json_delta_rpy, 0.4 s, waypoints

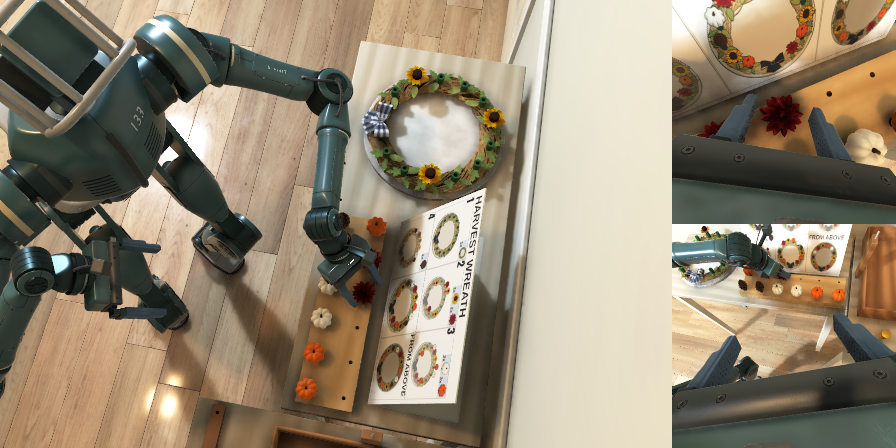R 357 -120 1127, 47 60 -65, 80 -59 3, 110. L 587 180 843, 57 -3 -82, -5 -100 0, 62. Base. Camera 854 -151 2336, -26 25 -93, 73 69 -2

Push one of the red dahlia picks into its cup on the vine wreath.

{"right": {"position": {"x": 0.2, "y": 0.0, "z": 0.2}}, "left": {"position": {"x": -0.4, "y": -0.1, "z": -15.2}}}
